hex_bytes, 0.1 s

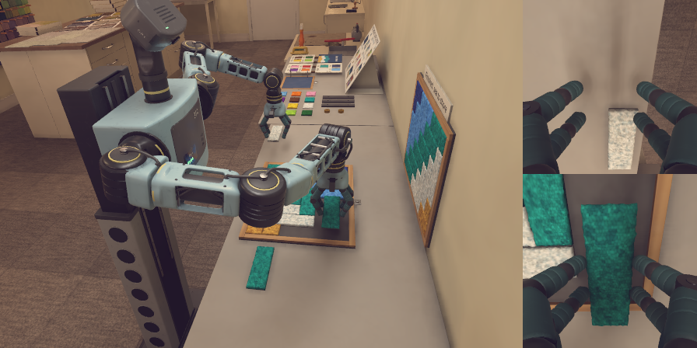R 153 649 829, 0 100 0, 98 0 -19, 43, tips 19 -30 131, 19 30 131, -19 30 131, -19 -30 131. L 13 650 1331, -1 100 -1, -98 -1 19, 51, tips 19 34 131, 19 -34 131, -19 -34 131, -19 34 131. Base. Camera 711, -4 53 85, 100 7 0

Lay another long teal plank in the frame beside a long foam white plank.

87E7C88148038087F4BE48008008008008008008008008008008008006DC83A7F880080080089E800800800800800800800800800800800800800800800
